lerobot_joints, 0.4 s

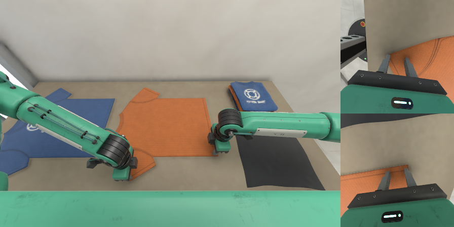R joints 69 53 -96 131 -115 82 -9, 389 -199 818, 0 0 -100, -100 -1 0, 40. L joints 91 39 -128 143 59 -68 21, 290 164 818, -1 0 -100, 100 1 -1, 41. Torso joints 622. Base. Head 0 52. Camera 130 -1 1406, 61 0 -79, 0 -100 0
{"right_j1.pos": 69.2, "right_j2.pos": 52.8, "right_j3.pos": -95.9, "right_j4.pos": 131.3, "right_j5.pos": -114.9, "right_j6.pos": 81.7, "right_j7.pos": -9.3, "right_grip.pos": 36, "left_j1.pos": 90.5, "left_j2.pos": 38.8, "left_j3.pos": -127.9, "left_j4.pos": 143.4, "left_j5.pos": 58.8, "left_j6.pos": -68.4, "left_j7.pos": 21.3, "left_grip.pos": 37, "t1.pos": 622.4, "forward.pos": 0.0, "left.pos": 0.0, "turn_left.pos": 0.0, "pan.pos": -0.1, "tilt.pos": 51.9}

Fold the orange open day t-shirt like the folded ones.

{"right_j1.pos": 68.6, "right_j2.pos": 52.6, "right_j3.pos": -96.3, "right_j4.pos": 130.9, "right_j5.pos": -115.6, "right_j6.pos": 81.3, "right_j7.pos": -9.3, "right_grip.pos": 36, "left_j1.pos": 89.7, "left_j2.pos": 38.6, "left_j3.pos": -128.2, "left_j4.pos": 143.2, "left_j5.pos": 57.3, "left_j6.pos": -68.6, "left_j7.pos": 21.8, "left_grip.pos": 36, "t1.pos": 622.4, "forward.pos": 0.0, "left.pos": 0.1, "turn_left.pos": 0.0, "pan.pos": -0.1, "tilt.pos": 51.9}
